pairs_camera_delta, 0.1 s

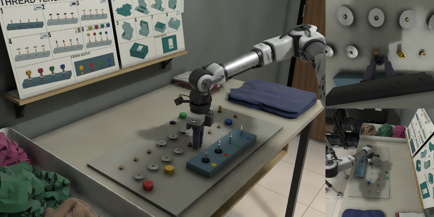R 119 117 1142, -1 91 41, 43 -37 83, 23. Base. Camera 597, 0 -92 -40

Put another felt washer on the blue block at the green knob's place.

position x=+14 y=-25 z=-13 rotation rx=+0.0 ry=+0.9 rz=+0.4 grip=-4
